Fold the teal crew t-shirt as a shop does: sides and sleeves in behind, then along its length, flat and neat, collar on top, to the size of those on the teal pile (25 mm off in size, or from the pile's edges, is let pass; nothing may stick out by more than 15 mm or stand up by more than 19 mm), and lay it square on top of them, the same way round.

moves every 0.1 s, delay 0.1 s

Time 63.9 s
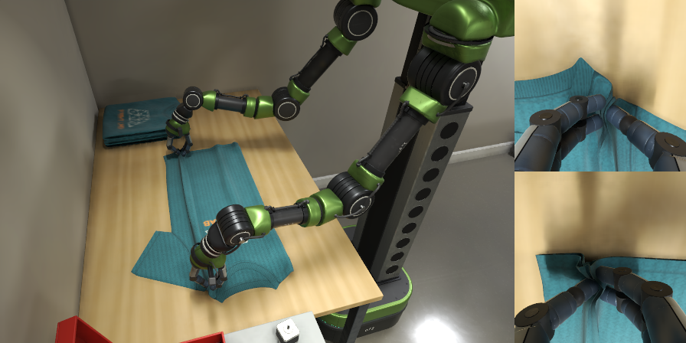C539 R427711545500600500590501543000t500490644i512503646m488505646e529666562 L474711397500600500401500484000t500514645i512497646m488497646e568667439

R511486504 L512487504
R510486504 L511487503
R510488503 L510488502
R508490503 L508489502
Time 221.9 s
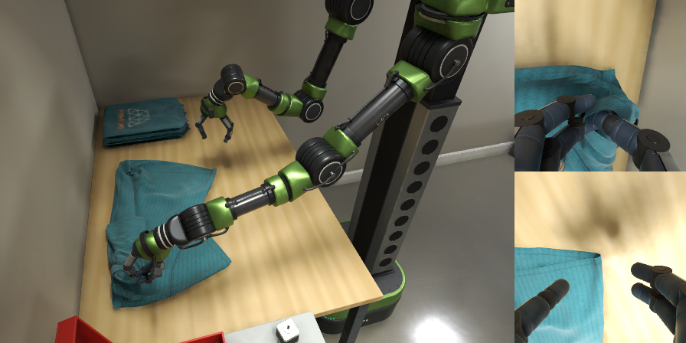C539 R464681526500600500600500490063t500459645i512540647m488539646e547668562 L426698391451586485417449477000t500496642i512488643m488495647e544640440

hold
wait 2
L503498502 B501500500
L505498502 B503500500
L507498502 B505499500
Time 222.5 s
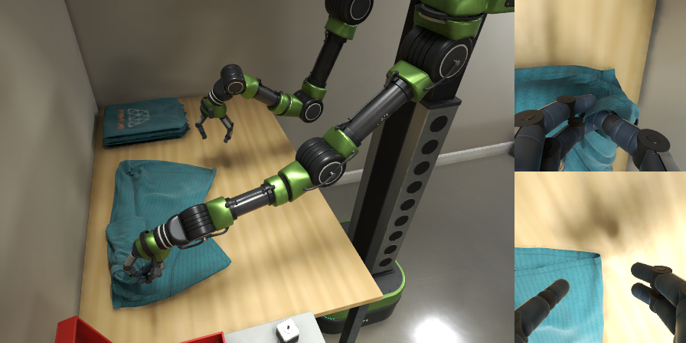C539 R464681526500600500600500491063t500459645i512540647m488539646e547668562 L426698391451586485417449477000t500496642i512488643m488495647e544640441

L508499502 B507499500
L510500503 B508499500
L512499503 B509499500
L514499503 B511499500
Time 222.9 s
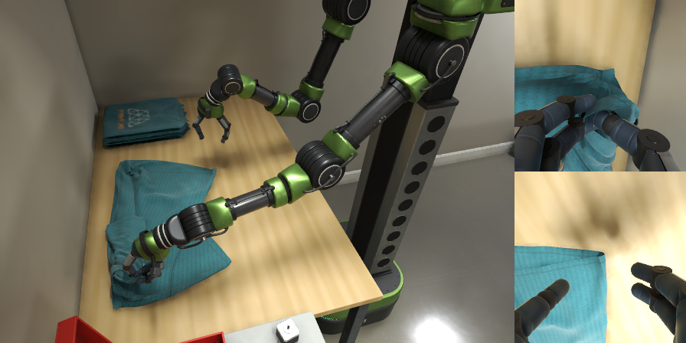C539 R460681526500600500600500491063t500459645i512540647m488539646e543668561 L425698391451586485417449477000t500496642i512488643m488495647e544645441

L516498503 B512499500
L516499504 B513499500
L518499504 B514498499
L518498504 B515498499
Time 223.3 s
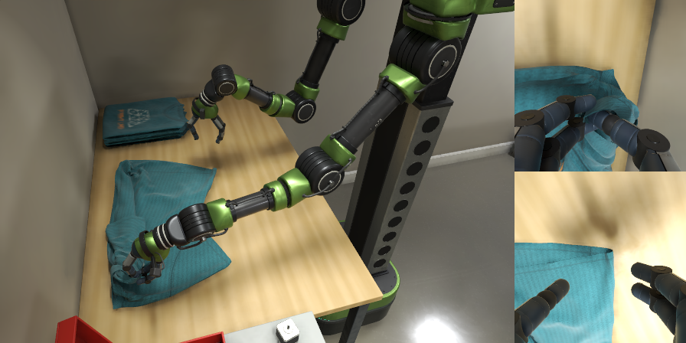C539 R455681525500600500600500491063t500459645i512540647m488539646e538668560 L425698391451586485417449477000t500496642i512488643m488495647e544650442

L519499504 B515498500
L520499505 B516499500
L521499504 B516498500
L521499504 B516498500
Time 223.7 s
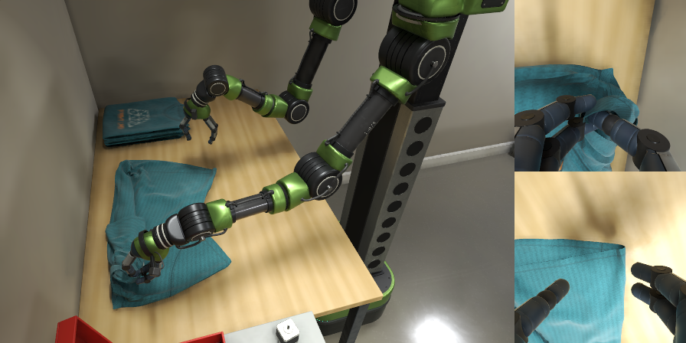C539 R448681524500600500600500490063t500459645i512540647m488539646e531668559 L425698391451586485417449478000t500496642i512488643m488495647e544656444

L521499504 B516498500
L521499505 B517499499
L520499504 B516498500
L519499503 B515498500
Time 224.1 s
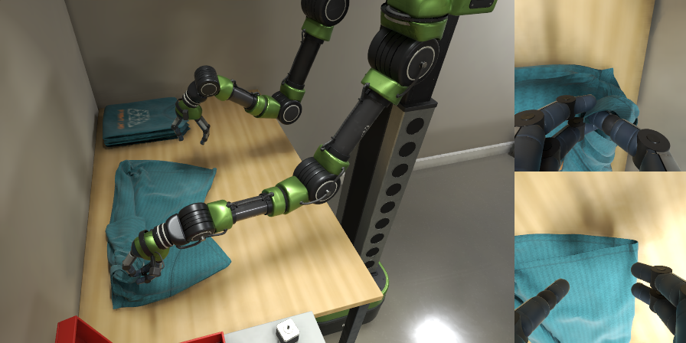C539 R441681523500600500600500490063t500459645i512540647m488539646e524668557 L425698391451586485417449478000t500496642i512488643m488495647e543660445

L519499504 B515498500
L518498504 B514499500
L517499504 B513499500
L516499503500499500500 B512499499
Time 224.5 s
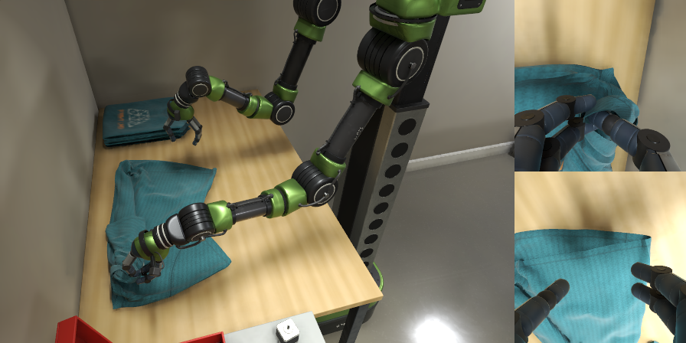C539 R436681521500600500600500490063t500459645i512540647m488539646e520668556 L425698391451586485417449478000t500496642i512488643m488496647e543663445

L515499503 B511499500
L513499502 B509499500
L511499502 B508499500
L509498502 B507499500
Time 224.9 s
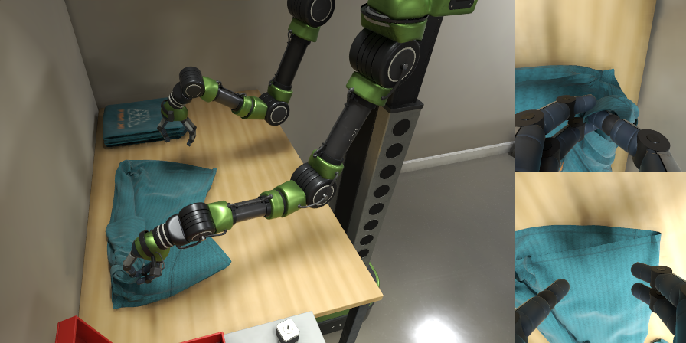C539 R431681520500600500600500490063t500459645i512540647m488539646e515668555 L425698391451586485417449477000t500496642i512488643m488496647e543665446

L507499502 B505499500
L505499501 B503499500
hold
hold
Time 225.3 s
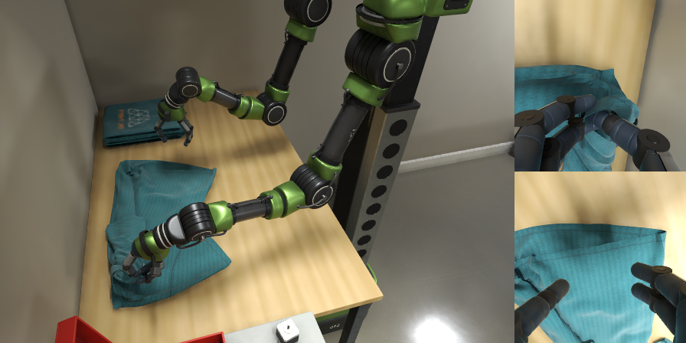C539 R429681520500600500600500490063t500459645i512540647m488539646e513668555 L425698391451586485417449477000t500496642i512488643m488496647e542666447

hold
L501499501
hold
hold
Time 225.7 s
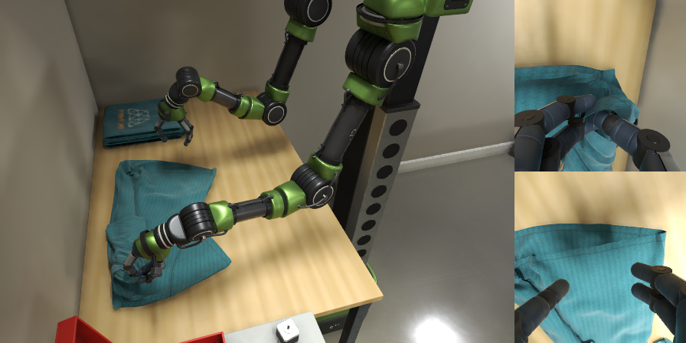C539 R429681520500600500600500490063t500459645i512540647m488539646e513668555 L426698391451586485417449477000t500496642i512488643m488496647e542666447

L498497502
L496495503
L490493505500500499500
L485491508
L479490511500500498500
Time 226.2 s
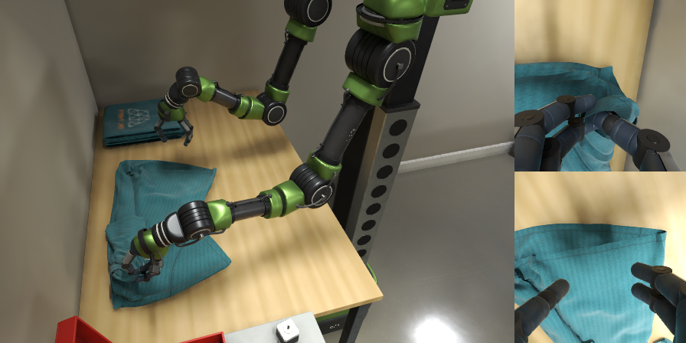C539 R429681520500600500600500490063t500459645i512540647m488539646e513668555 L423696392452586485417449477000t500496642i512488643m488495647e540665447

L475491515
L473493517500500499500
L473496518501500499500
L474500519
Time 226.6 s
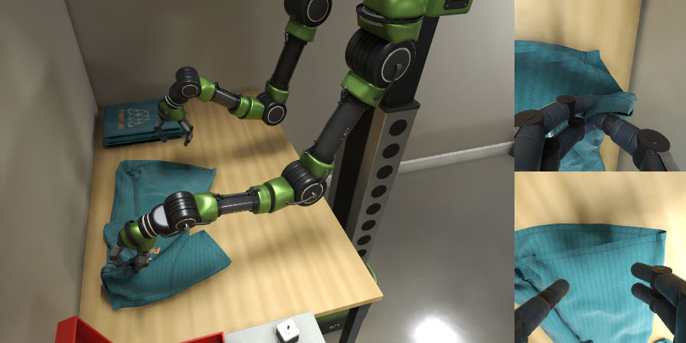C539 R429681520500600500600500490063t500459645i512540647m488539646e513668555 L416694396453587485416451477000t500496642i512488643m488495647e534662446

L475504520500501499500
L478508519500501499500
L482508516500500499500
L488506512
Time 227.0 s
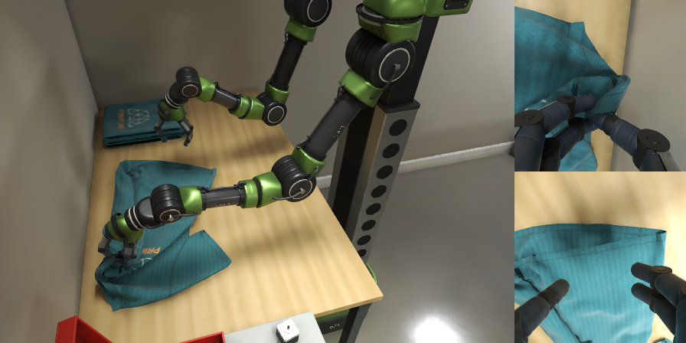C539 R429681520500600500600500490063t500459645i512540647m488539646e513668555 L406695403454588486415452477000t500496642i512488643m488495647e527659447

L493504509
L497502505
hold
hold
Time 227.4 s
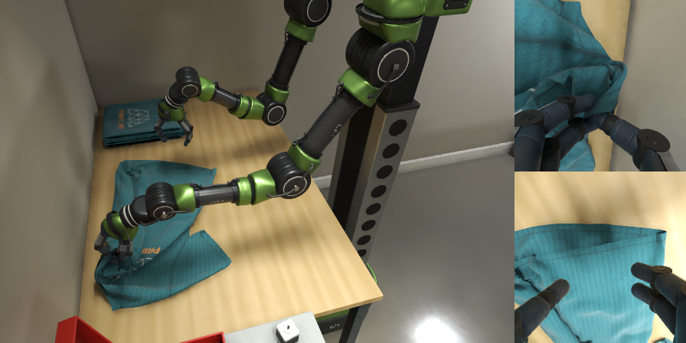C539 R429681520500600500600500490063t500459645i512540647m488539646e513668555 L403698406455588486415453477000t500496642i512488643m488496647e525657448

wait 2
L501499500
hold
L501499499
hold
L500499500
hold
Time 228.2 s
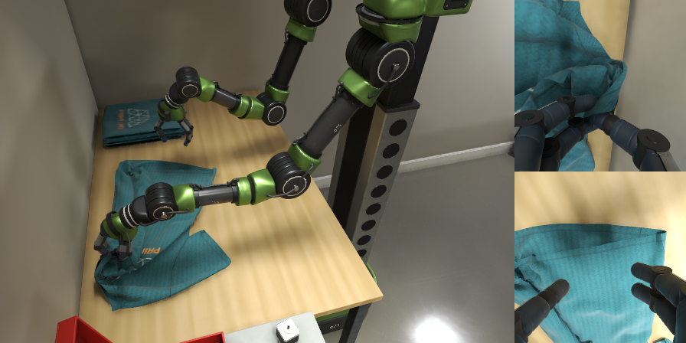C539 R429681520500600500600500490063t500459645i512540647m488539646e513668555 L403698406455588486415453477000t500496642i512488643m488496647e525657448

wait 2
L501499501500501499500t500476483m500526485
Lt500490492i500506498m500514492
L502499501500501499500t500518502i500490502m500489499
L502499501500501499500t500535504i500478503m500474500
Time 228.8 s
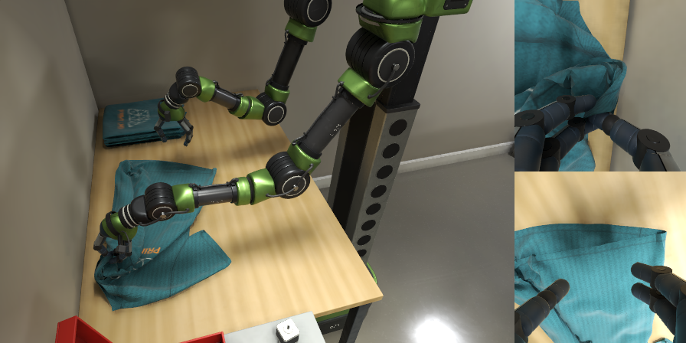C539 R429681520500600500600500490063t500459645i512540647m488539646e513668555 L402698406455588486415453477000t500496642i512487643m488495647e524657447

L502498501499502499500t500535504i500476503m500473501
Lt500531502i500483502m500474501
L502498501499502499500t500514500i500493501m500487500
L502498501t500505500i500499500
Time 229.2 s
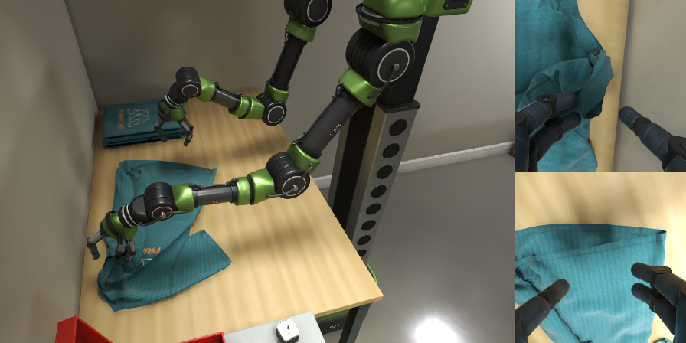C539 R429681520500600500600500490063t500459645i512540647m488539646e513668555 L403697406456589486414454479047t500532646i512465647m488470647e524657447

L502496501500502498500m500499500
L503493500500502497500
L504488500500503496500
L505485500500503496500
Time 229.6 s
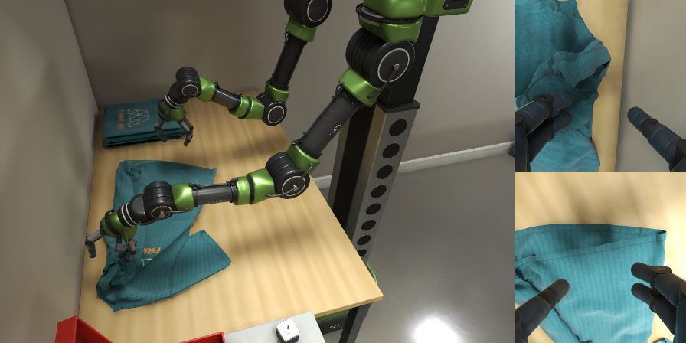C539 R429681520500600500600500490063t500459645i512540647m488539646e513668555 L403696406458590487412457481055t500537646i512464647m488464647e523656447

L506481500500503496500
L507479500500503497500
L508478500500503497500
L508478500500502496500
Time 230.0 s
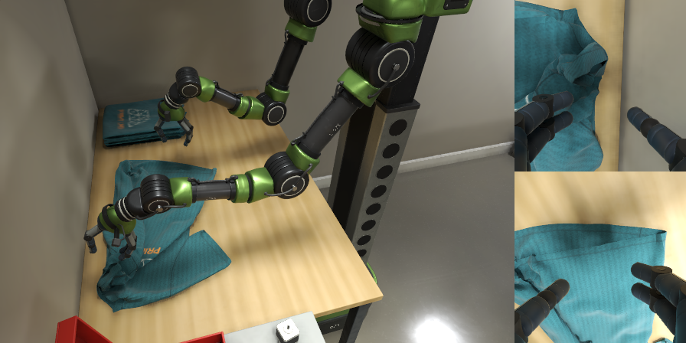C539 R429681520500600500600500490063t500459645i512540647m488539646e513668555 L405691406462592488410460484055t500537646i512464647m488464647e523656446

L508480500500502496500
L509483499500503496500
L510488499500503496500
L510492498500504495500
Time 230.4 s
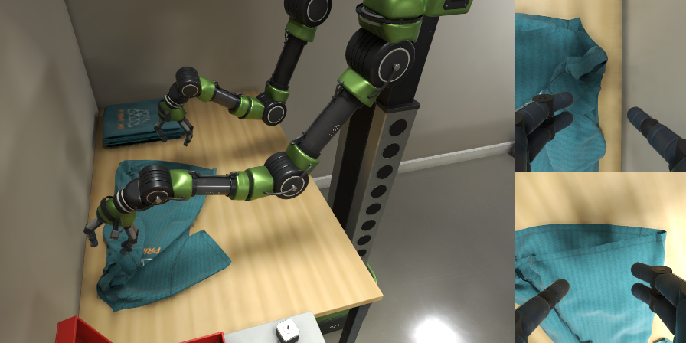C539 R429681520500600500600500490063t500459645i512540647m488539646e513668555 L408684406466593489407464487055t500537646i512464647m488464647e523655445

L510497498501504493500
L510498496501505492500
L511499494502505491500
L513499493502505491500
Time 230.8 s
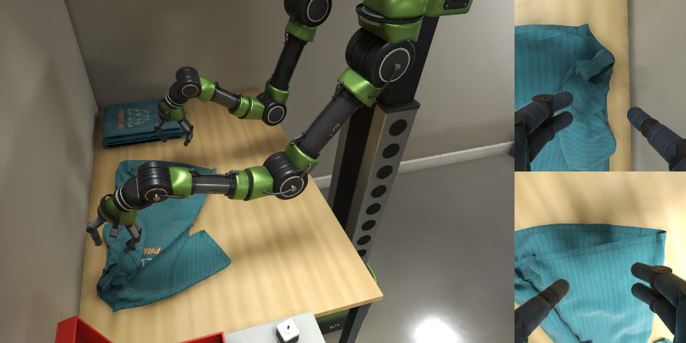C539 R429681520500600500600500490063t500459645i512540647m488539646e513668555 L411683405472596491405471492055t500537646i512464647m488464647e522654444

L514499492502505491500
L516500491502505491500
L517500490502505491500
L517501489502506492500
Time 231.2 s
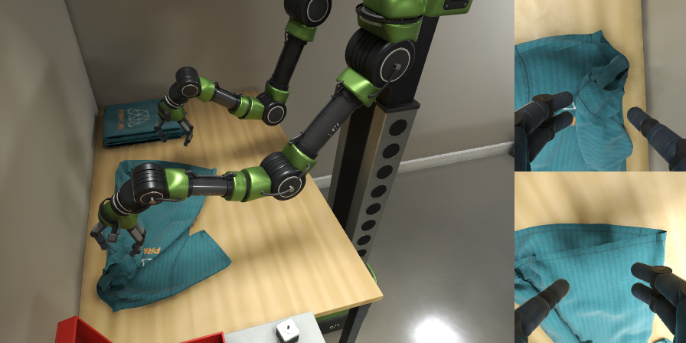C539 R429681520500600500600500490063t500459645i512540647m488539646e513668555 L416683402482598495402482497055t500537646i512464647m488464647e520652440

L517502488502506492500
L518503487502505491500
L519503486501505491500
L519503487501505492500
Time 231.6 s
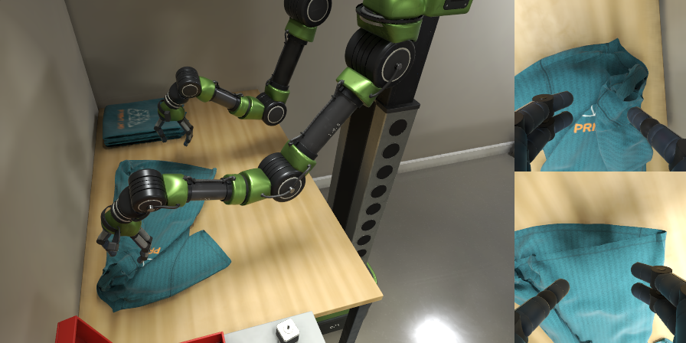C539 R429681520500600500600500490063t500459645i512540647m488539646e513668555 L422684398492600498400492504055t500537646i512464647m488464647e519650437

L514502491501504494500
hold
hold
hold
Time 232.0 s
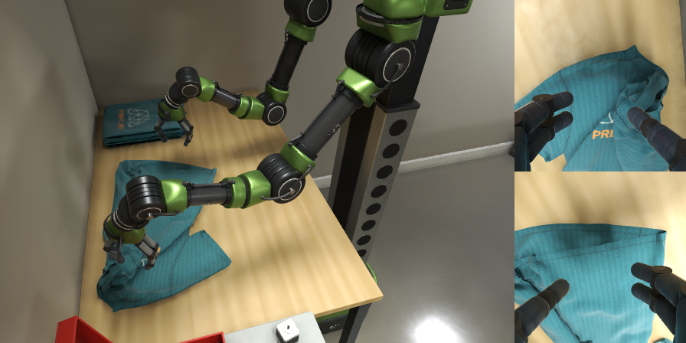C539 R429681520500600500600500490063t500459645i512540647m488539646e513668555 L427685394501600500400501509055t500537646i512464647m488464647e518648434

R502501501 L501500500
R503504500 L501502499500499500500
R504509499 L500506498
R505513499 L500510497500498501500
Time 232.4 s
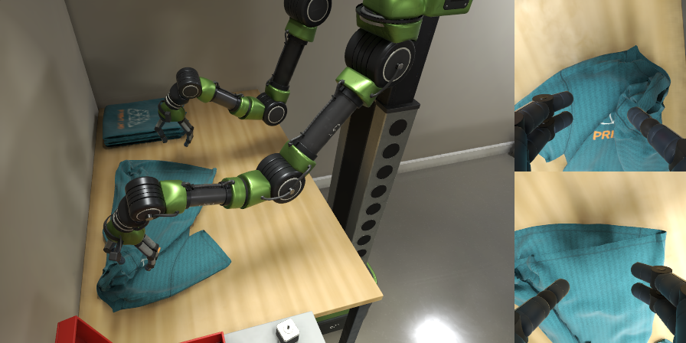C539 R429682520500600500600500490063t500459645i512540647m488539646e513668555 L427686394501600500400501508055t500537646i512464647m488464647e518648434

R507518498 L499515495
R509523497 L499519494500498500500
R510527497 L499522494499497500500
R509529497 L499524494499497500500
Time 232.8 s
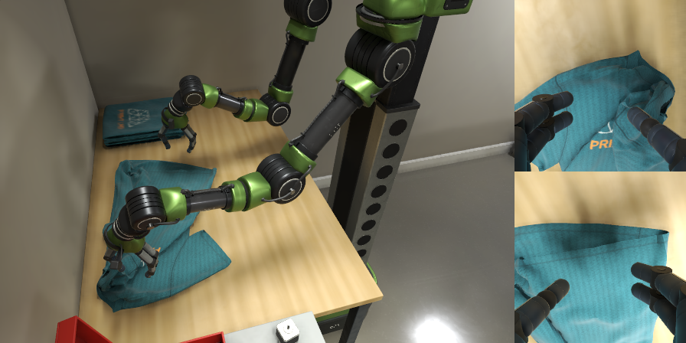C539 R432690519500600500600500490063t500459645i512540647m488539646e518669557 L426693391501600500400501505055t500537646i512464647m488464647e518648433

R509530498 L499525495500497501500
R508530498 L499525495500497501500
R508530499 L499525496500497501500
R507529498 L500525496499497500500
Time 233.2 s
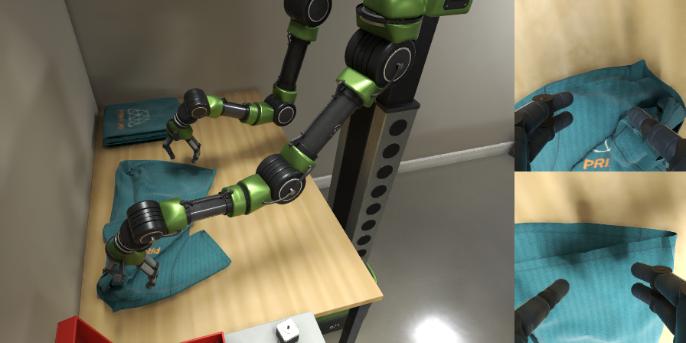C539 R434700518500600500600500490063t500459645i512540647m488539646e522671559 L426701390500600500400500502055t500537646i512464647m488464647e518648433

R506527499 L500524497
R504524499 L500522498
R503520500500500500500 L500518499500499501500
R503516500 L500514499
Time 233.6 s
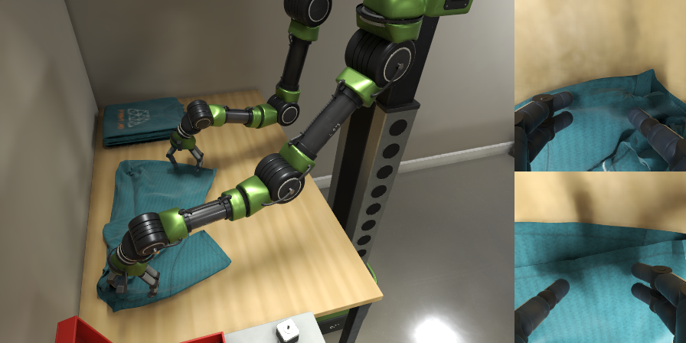C539 R436710517500600500600500490063t500459645i512540647m488539646e526671561 L425710388500600500400500500055t500537646i512464647m488464647e518647432

R502511500 L501509500
R502507501 L501505500500499500500
R501503501
hold
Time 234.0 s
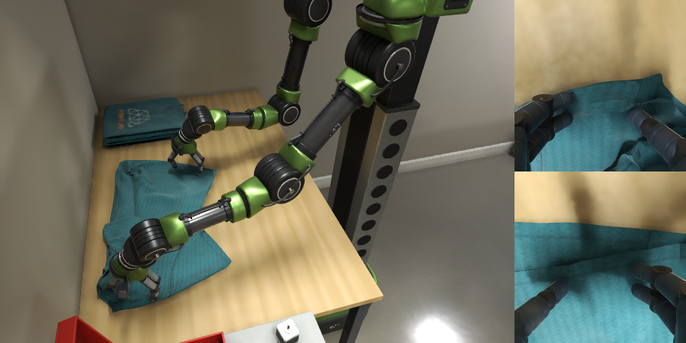C539 R437713517500600500600500490063t500459645i512540647m488539646e526672561 L425713388500600500400500499055t500537646i512464647m488464647e517647432

hold
hold
L501499501
hold
R500499501
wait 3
R500500501 L501500501
R500501500 L501501501
R501503500 L501502501
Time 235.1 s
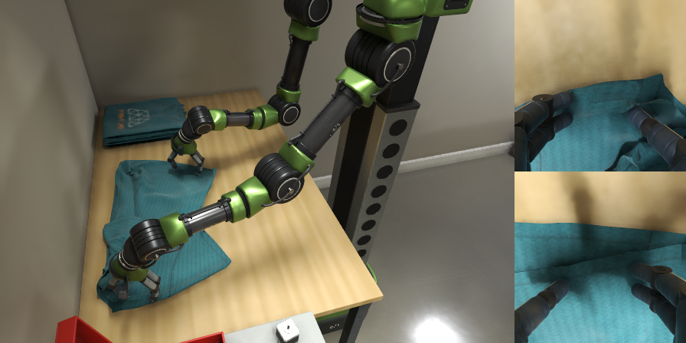C539 R436713517500600500600500490063t500459645i512540647m488539646e526672561 L425713388500600500400500498055t500537646i512464647m488464647e517646432

R501503501 L500503501
R501503501 L501503501
R501503501 L501503501
R501503501 L501503501
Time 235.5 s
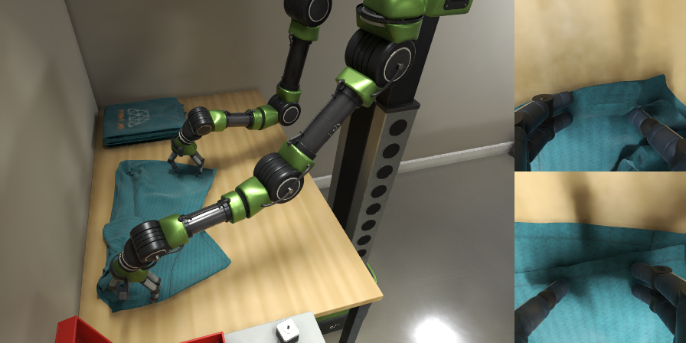C539 R436715517500600500600500490063t500459645i512540647m488539646e526672561 L425715388500600500400500498055t500537646i512464647m488464647e517646432

R501504501
R500504500
Rm500499500
Ri500499500
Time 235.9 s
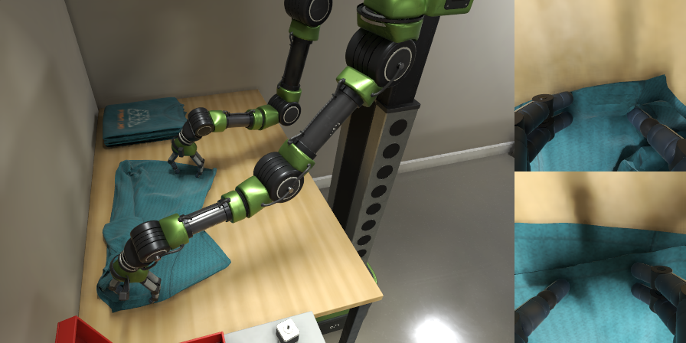C539 R436715517500600500600500490063t500459645i512539646m488539646e526672561 L425715388500600500400500498055t500537646i512464646m488464647e517646432

R501502501t500501500
Rm500499501 L501503501
hold
Ri500499501
hold
Rt500500501
hold
Rt500505500i500495500m500495500 Lt500495500i500505500m500505500
hold
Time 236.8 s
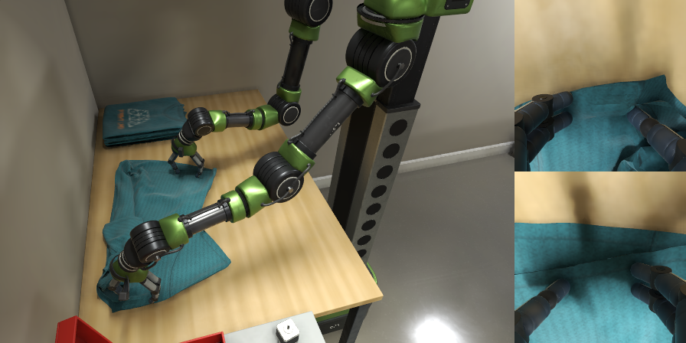C539 R436715517501600500600499490062t500460646i512539647m488539647e526672561 L425715388500600500400500498055t500536646i512464646m488464647e517646432

Rm500495500 Lt500495500
Rt500505500i500495500m500495500 Lt500495500i500505500m500505500
Rt500505500i500495500m500495500 Lt500495500i500505500m500505500
Rt500505500i500495500m500495500 Lt500495500i500505500m500505500
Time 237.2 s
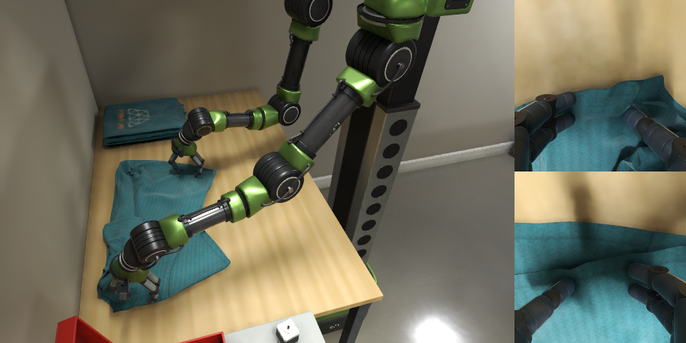C539 R437715517501600500600499490053t500466646i512535647m488535647e526672561 L425715388500600500400500498045t500531646i512468646m488468646e516646432

Rt500505500i500495500m500495500 Lt500495500i500505500m500505500
Rt500505500i500495500m500495500 Lt500495500i500505500m500505500
Rt500505500i500495500m500495500 Lt500495500i500505500m500505500
Rt500505500i500495500m500495500 Lt500495500i500505500m500505500
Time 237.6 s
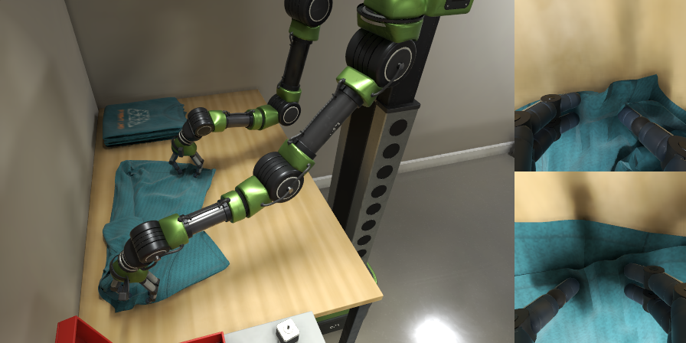C539 R436715517500600500600500490044t500470646i512532646m488531647e526672561 L425715388500600500400500498037t500526646i512472646m488472646e517646432

Rt500505500i500495500m500495500 Lt500495500i500505500m500505500
Rt500505500i500495500m500495500 Lt500494500i500504500m500504500
Rt500505500i500495500m500495500 Lt500494500i500504500m500504500
Rt500505500i500495500m500495500 Lt500494499i500504500m500504500
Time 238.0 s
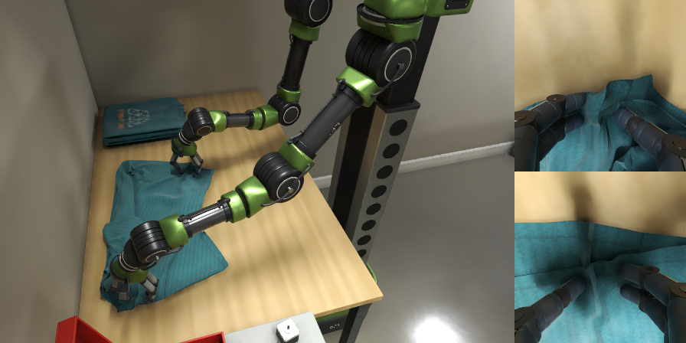C539 R436715517500600500600500490033t500476646i512527646m488526647e526672561 L425715388500600500400500498025t500520646i512478646m488477646e517646432

Rt500505500i500495500m500495500 Lt500494500i500504501m500504501
Rt500505500i500496500m500495500 L502504501t500495500i500504500m500504500
Rt500505500i500496500m500495500 Lt500495500i500505500m500504500
Rt500505500i500496500m500495500 L501503501t500495500i500505500m500505500
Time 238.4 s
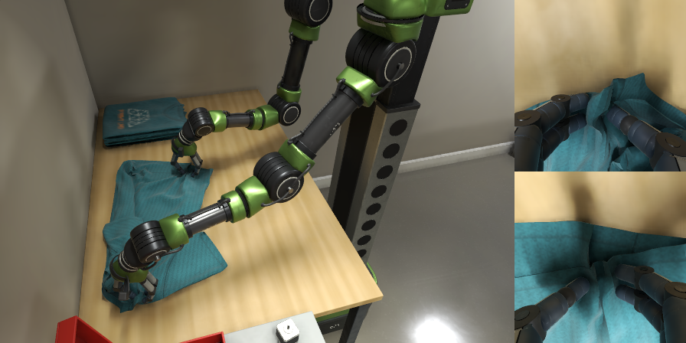C539 R436715517500600500600500490024t500481646i512523646m488522646e526672561 L425715388500600500400500498016t500514646i512481647m488481647e517646432

Rt500506500i500496500m500495500 Lt500495500i500505500
Ri500496500m500495500 Lt500495500i500505500m500504500
Rt500506499i500496500m500495500 Lt500494500i500505500m500505500
Rt500506499i500496500m500495500 Lt500494500i500505500
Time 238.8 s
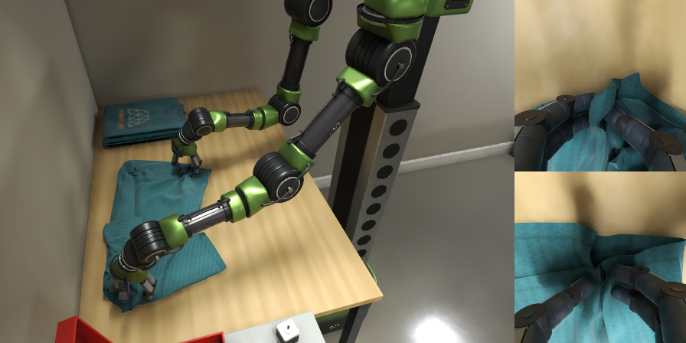C539 R436715517500600500600500490015t500486646i512519646m488517646e526672561 L425715388500600500400500498008t500510646i512485647m488485646e516646431

Rt500505500i500496500m500495500 Lt500499499i500506500m500505500
Rt500505500i500496500m500495500 Lm500506500
Rt500505500i500496500m500495500 Li500502499
Rt500506500i500496501m500495500 Lm500507499
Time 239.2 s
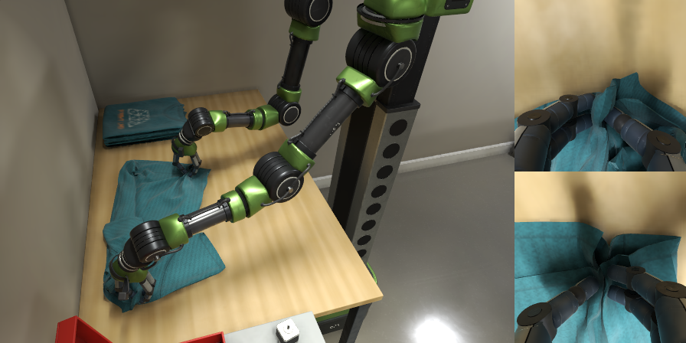C539 R436715517500600500600500490005t500491646i512514646m488513647e526672561 L425714388500600500400500498005t500511646i512488647m488488647e517646432

Rt500501499i500495500m500494499 Li500503499m500502499
Ri500494500m500498499 Lt500486493i500512495m500511495
Ri500493499 Lt500474485i500522490m500520490
Lt500467478i500528486m500527486
R500502501t500508497i500494498m500493498 Li500527486m500526486
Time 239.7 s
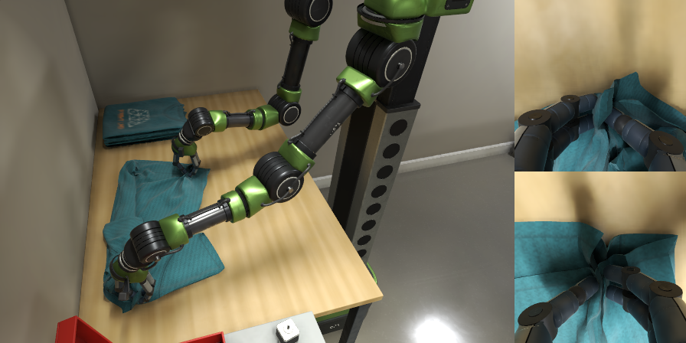C539 R436715517500600500600500490004t500490646i512511647m488512647e526672561 L425715388500600500400500498001t500508645i512490646m488491646e516646431

Rt500521489i500486493m500484493
Rt500531480i500477487m500475487
Rt500533478i500475486m500473486 L502503502
R501502501t500532478
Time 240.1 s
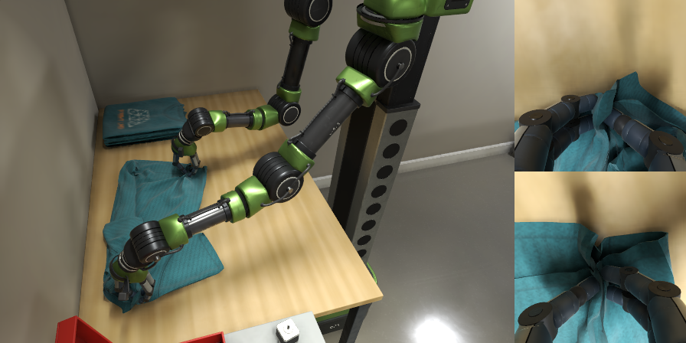C539 R436715517500600500600500490001t500492645i512509646m488511646e526672561 L425715388500600500400500498001t500508645i512490646m488491646e517646432

hold
R501503501
hold
L502504501
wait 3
L502503502
hold
hold
R501502501
L502504501
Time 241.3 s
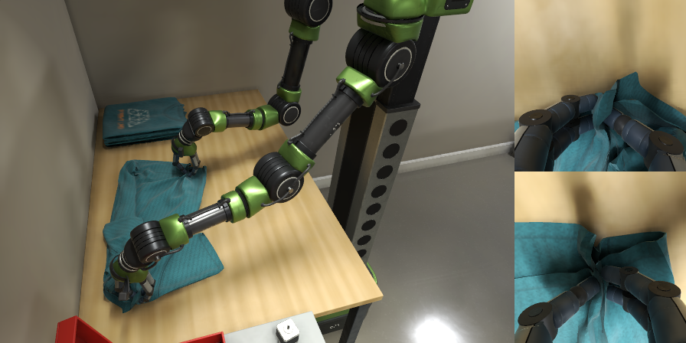C539 R436715517500600500600500490001t500492645i512509646m488511646e526672561 L425715388500600500400500498001t500508645i512490646m488491646e517646432

hold
R501503501
L502503502
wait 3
R501502501 L502504501
hold
hold
R501503500
hold
hold
R500501501 L502501502
R499498502 L502499501500500500500
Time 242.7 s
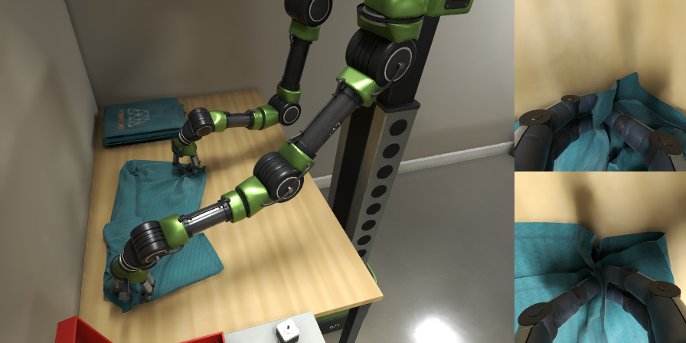C539 R436715517500600500600500490001t500492645i512509646m488511646e526672561 L425715388500600500400500498001t500508645i512490646m488491646e517646432

R497493503500499501500 L503494501
R495487505 L504487500500499501500
R493479506500498502500 L506479500499498502500
R491473507499498502500 L507473500499498502500
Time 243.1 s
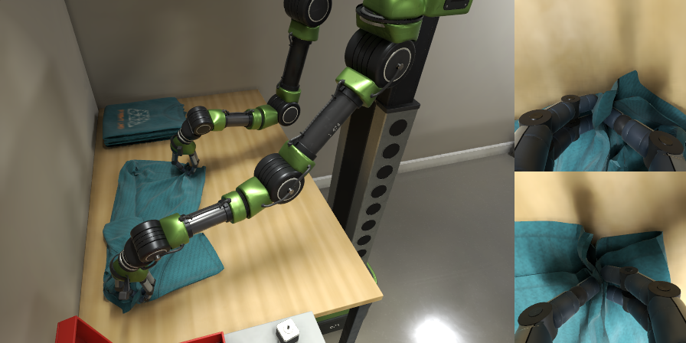C539 R435713518499600500600501491001t500492645i512509646m488511646e525672561 L426712387499600500400499498001t500508644i512490646m488491646e519648433

R489469508499498503500 L507469500499498503500
R487466508499498503500 L506466499500498503500
R486464508500498503500 L506465499500498503500
R486463507500497503500 L506463498500498502500
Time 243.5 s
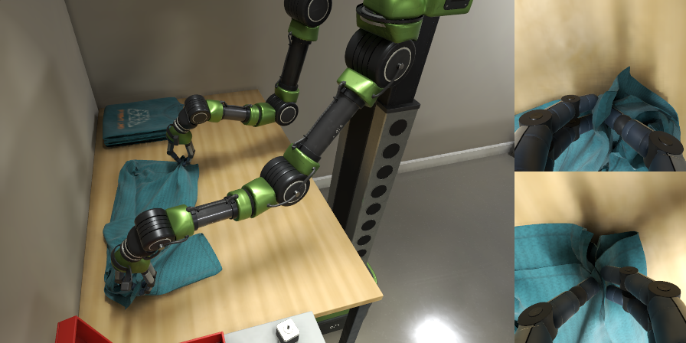C539 R431703520496600499600503493001t500492645i512509646m488511646e523671561 L427703387496600499400496496001t500508644i512490646m488491646e522651434

R487463507500497503500 L506464499499498502500
R487463506499497503500 L505463499499498502500
R487463505499498503500 L505462499499498503500
R487462505499498503500 L504461499500497503500
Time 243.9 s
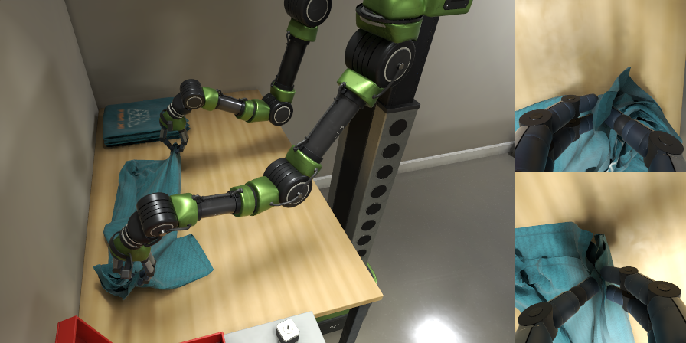C539 R425689522493600498600507497001t500492645i512509645m488511646e517669559 L429689386493600497401492493000t500508645i512490646m488491646e523652434

R487462504499498504500 L504462499499497504500
R487461503499498505500 L503462499499498505500
R486462503499498506500 L504461498499498506500
R486461503499498507500 L504460498499498506500
